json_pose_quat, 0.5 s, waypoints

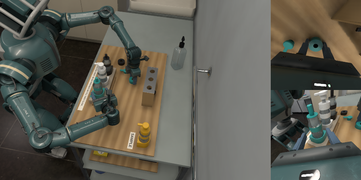R 401 -93 110, -55 79 -27, 83 56 -1, 67. L 542 105 25, -1 0 -100, 50 -87 0, 44. Base. Camera 681 -761 1004, -9 63 -78, 98 18 3
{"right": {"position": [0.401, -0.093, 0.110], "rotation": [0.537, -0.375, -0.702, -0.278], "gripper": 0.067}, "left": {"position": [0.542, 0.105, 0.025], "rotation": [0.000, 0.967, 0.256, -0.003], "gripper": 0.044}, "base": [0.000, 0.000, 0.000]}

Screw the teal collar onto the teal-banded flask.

{"left": {"position": [0.539, 0.104, 0.057], "gripper": 0.034}, "base": [0.000, 0.000, -0.001]}
